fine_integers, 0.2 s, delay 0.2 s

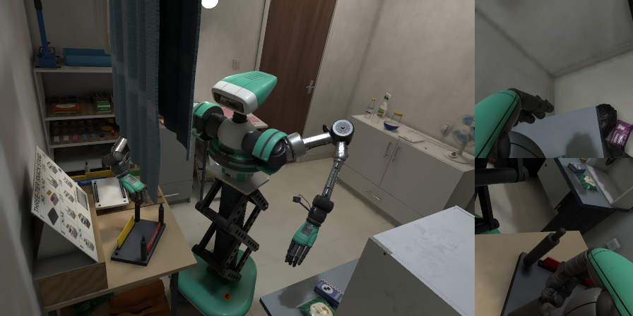R 438 -198 136, 1 0 -100, -35 94 0, 1, tips 17 41 122, 24 57 124, 6 58 124, -10 40 62, -21 40 56. L 171 482 151, -5 0 -100, -100 -1 5, 96, tips 15 12 123, 21 -106 124, 4 -106 125, -13 -107 122, -28 -104 102. Base. Camera 1067 786 1014, -71 -52 -47, -64 76 13
43799,-19783,13605,-5558,30817,-51,127,1689,4102,12169,2363,5699,12369,571,5757,12356,-992,4041,6206,-2128,3970,5599,17110,48223,15088,22110,-21824,-468,9600,1508,1203,12307,2109,-10567,12423,399,-10621,12529,-1253,-10688,12155,-2813,-10438,10222,0,0,0

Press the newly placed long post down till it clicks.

43812,-19869,11565,-5562,30852,-113,0,1772,5706,11522,2172,4818,12070,546,4778,12004,-996,4152,5814,-2115,4099,5340,17133,48191,15086,22108,-21823,-477,9600,1508,1202,12308,2109,-10567,12423,399,-10621,12530,-1253,-10690,12154,-2813,-10438,10222,0,3,-1
